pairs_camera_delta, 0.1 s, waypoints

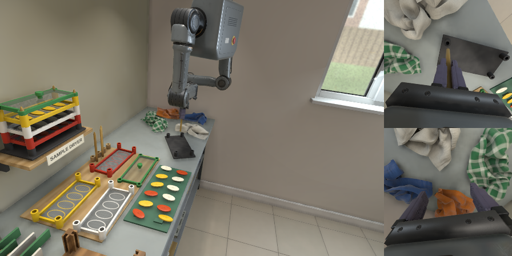R -111 -203 1725, -11 90 42, -89 10 -44, 94. L -69 -78 1498, -11 90 42, 35 43 -83, 12. Base. Camera 1546, 11 -90 -43

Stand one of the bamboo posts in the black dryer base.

R: position x=+0 y=+0 z=-1 | L: position x=+14 y=+5 z=+12 rotation rx=+0.1 ry=-0.2 rz=-0.2 grip=-12 | base forward=+0 left=+0 turn_left=+0.0
